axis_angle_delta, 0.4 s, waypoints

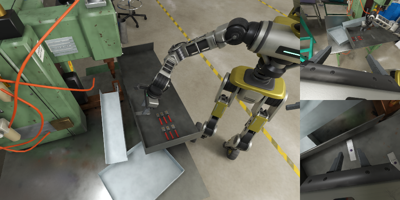R 406 -500 870, 20 -31 -93, -83 -55 0, 43. L 362 56 1106, 32 -82 -48, -94 -33 -6, 110. Camera 816 -251 1570, -54 -28 -80, -46 89 0

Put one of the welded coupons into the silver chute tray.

right position: 0.4 -0.9 -3.7; rotation: -0.05 0.05 1.00 0.4
left position: 0.0 0.0 0.0
